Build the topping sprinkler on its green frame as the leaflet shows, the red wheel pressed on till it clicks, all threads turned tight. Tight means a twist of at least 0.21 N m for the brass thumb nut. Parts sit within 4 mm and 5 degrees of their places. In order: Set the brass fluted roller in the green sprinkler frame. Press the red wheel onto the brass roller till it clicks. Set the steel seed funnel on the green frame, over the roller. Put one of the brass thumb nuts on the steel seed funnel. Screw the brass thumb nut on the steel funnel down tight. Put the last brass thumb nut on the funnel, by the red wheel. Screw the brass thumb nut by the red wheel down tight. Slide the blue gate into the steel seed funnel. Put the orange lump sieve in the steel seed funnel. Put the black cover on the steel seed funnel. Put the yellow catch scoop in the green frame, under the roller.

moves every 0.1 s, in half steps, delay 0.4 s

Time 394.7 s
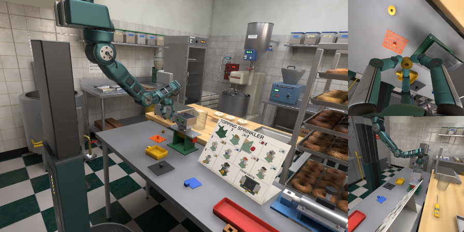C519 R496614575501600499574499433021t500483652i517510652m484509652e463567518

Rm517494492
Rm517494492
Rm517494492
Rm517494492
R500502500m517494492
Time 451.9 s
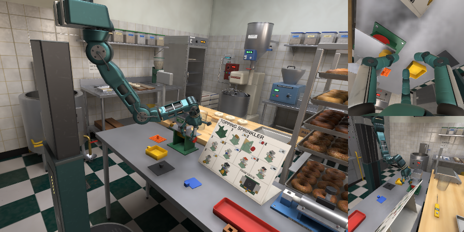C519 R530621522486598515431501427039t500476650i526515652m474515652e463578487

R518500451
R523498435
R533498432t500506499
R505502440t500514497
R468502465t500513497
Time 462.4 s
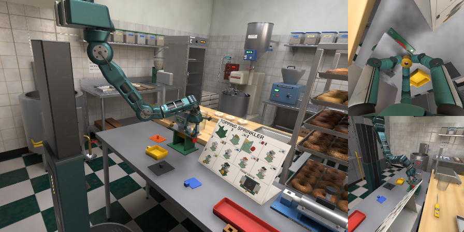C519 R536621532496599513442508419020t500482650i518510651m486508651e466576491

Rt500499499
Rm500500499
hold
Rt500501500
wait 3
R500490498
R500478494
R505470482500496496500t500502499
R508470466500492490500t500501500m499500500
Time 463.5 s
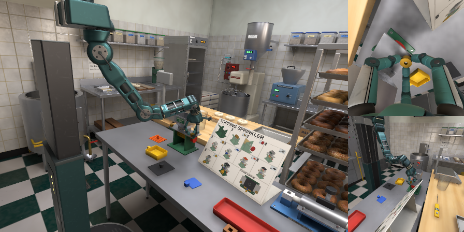C519 R536621531496599513441508420026t500478651i520511652m483510651e466576491

R511476443497486484500t500499501i501501500m496502501
R513488421497480480500t500497502m495503502
R512506405495476476500t500497502i502501501
R509524395493474474500t500497501
R499538394493472478500m499501500
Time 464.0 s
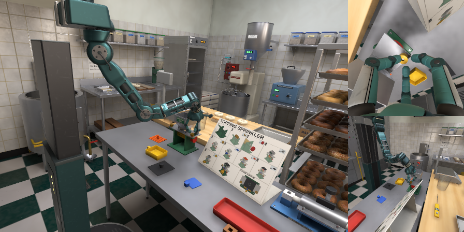C519 R538615526501599512445511417025t500479650i520511652m483510651e465577488

R491546394493472480500
R483552399491472484500
R480554401491474488500
R475554399494476492500
R471550399496478496500
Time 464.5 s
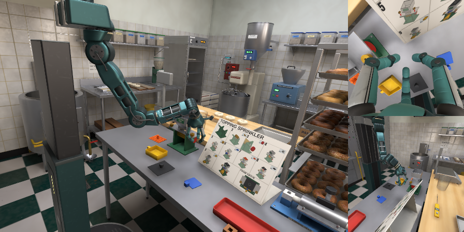C519 R540618502518598510466516407033t500475652i522512653m479512653e460581478

R465548399496478500500
R462544402498478502500
R462540412500482502500
R465534426500484502500
R470526445500488502500
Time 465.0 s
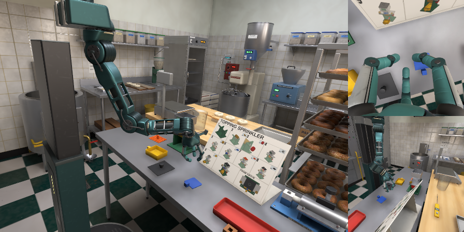C519 R533634471526596510493513401033t500475652i522512653m478512652e454583466

R478516463500492502500
R489508480
hold
hold
R500500502
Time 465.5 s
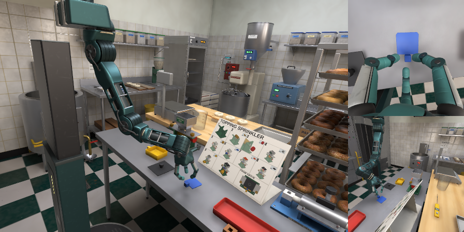C519 R524643452523596515507513401033t500475652i522512653m478513652e455581458

hold
hold
R502508502
R502520502
R504532504
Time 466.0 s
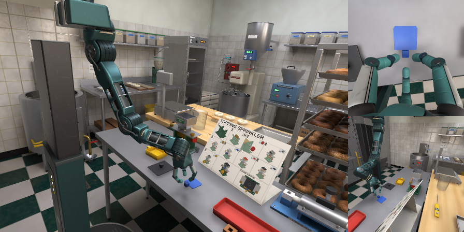C519 R523644450522596515508513401033t500475652i522512653m478513652e455581456

R504540504
R504536504
R502524502
R502512502
hold
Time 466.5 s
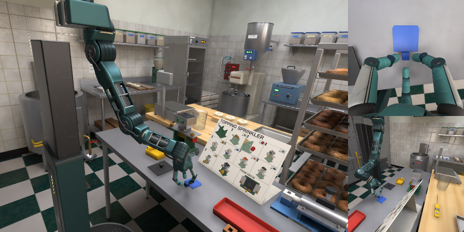C519 R524650450522596515508513401033t500475652i522512653m478513652e457579456

Rm498501501
R500504502500500502500t500502500i497498500m500500501
Rt500504500i495497500m502499501
Rt500504500
Rt500504500i495497499m502499501
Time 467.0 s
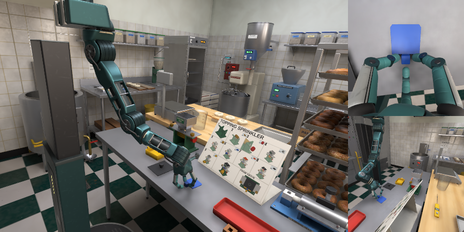C519 R524653450522597514508513401032t500475652i522512653m480511651e459579455

Rt500504500i495497500m502499501
Rt500502500i499500500m502499501
R500502500t500499500m502499501
Rm503498501
Rm503498501
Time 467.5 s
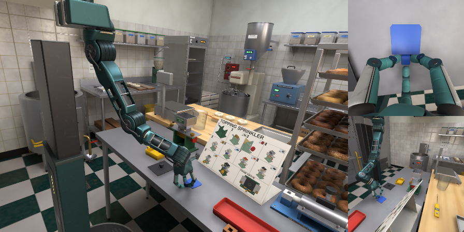C519 R524653451521597514508513401022t500480652i516509653m484509651e459578455

Rm503498501
Rm504498501
Rm504498500
Rm504498500
Rt500504499i495497498m504498498
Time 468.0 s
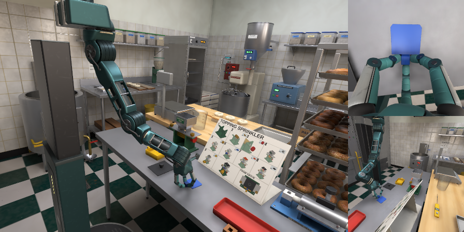C519 R524654450521597514508513401019t500478653i517510653m489507652e459578455

Rt500510496i488493494m510494493
Rt500512495i485491492m513493491
hold
Rm511494493
hold
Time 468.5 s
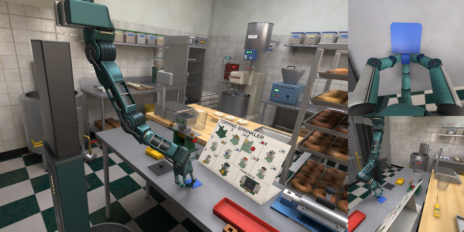C519 R524654451521597514508513401014t500480652i515509652m493504652e459578455

Rm510494493
hold
R500498500
R500488502
R500478506500498500500
R499466518
R496458534500496502500
R491456558500494504500
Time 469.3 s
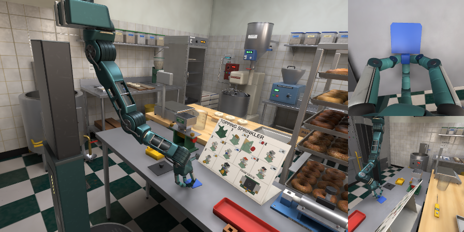C519 R524653451521597514508513401012t500480652i515508652m494503651e458579455

R489454579500494504500
R484458593500492504500t500511495i486492492
R478460601500490504500t500513494i484490490m512493492
R475460603502492504500t500515493i482489489m514492491
R472458601502492502500i481489489m515491490
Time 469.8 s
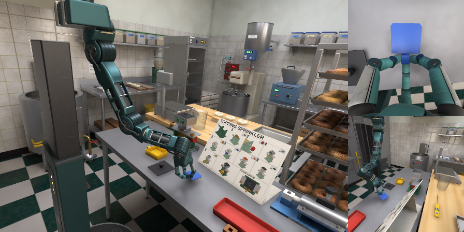C519 R523644458519597515511513401012t500480652i515508652m494503651e455582460

R470454597500492500500
R470448595500494498500t500515492i481489488m514492490
R466448594502494498500
R464452594502494498500
R462460596502494498500
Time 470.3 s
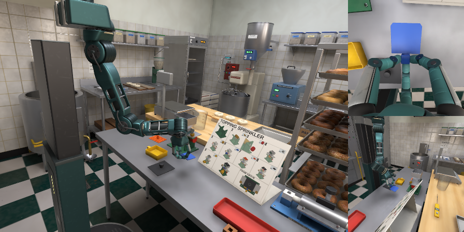C519 R517633485515598516518513403011t500481652i514508652m495503651e447587472

R462468596500496498500
R468480590
R472490581500498500500t500510496i487492493m508495495
R479496563
R488500543500498500500
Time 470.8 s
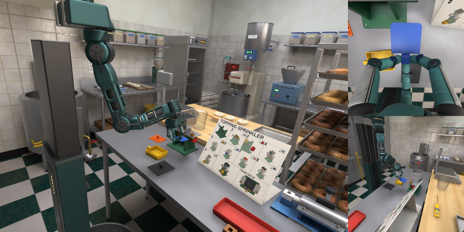C519 R507619514516597517524512404011t500481651i514508652m495503651e440589481

R495502520t500511495
R498500506
hold
hold
hold
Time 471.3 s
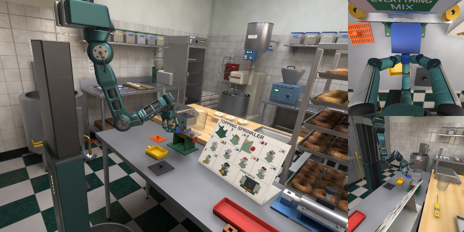C519 R501617531516597516525511404012t500480652i514508652m494503651e439589485

R504502502
R508502506
R510500506502500500500
R508500506
R508502506
R506506506
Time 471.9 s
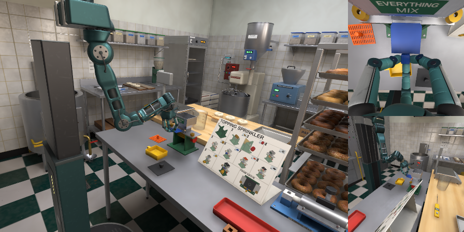C519 R501617532516597516526511404012t500480652i514508652m494503651e440589485

R506508506m507495496
R506506506
R506504508500500498500
R508502508502500498500
R508500508
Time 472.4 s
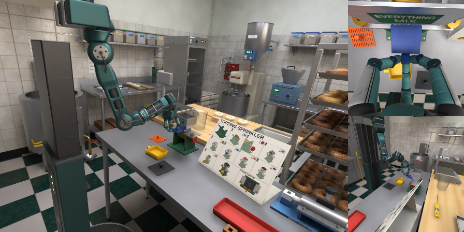C519 R504618533516597517526512404012t500480652i514508652m494503651e441588486

R508500508502500498500
R508500508
R508502508502500498500
R506502508502500498500
R504500506502500498500
